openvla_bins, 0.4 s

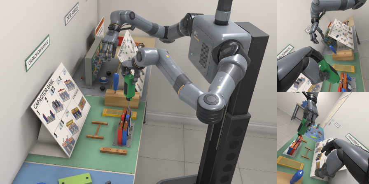R -147 -187 1731, -12 93 34, -32 28 -90, 59, tips 17 9 124, 27 84 125, 6 84 125, -13 40 66. L -37 -61 1541, -14 77 62, 54 58 -60, 36, tips 17 -20 123, 26 -72 125, 6 -73 124, -13 -42 56. Base. Camera 1056, 6 -85 -52

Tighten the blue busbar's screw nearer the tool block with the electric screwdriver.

128 128 128 128 128 128 157 128 128 128 128 128 128 128 128 128 128 128 128 127 129 128 128 128 128 54 128 128 128 128 128 128 128 128 128 128 128 128 128 128 128
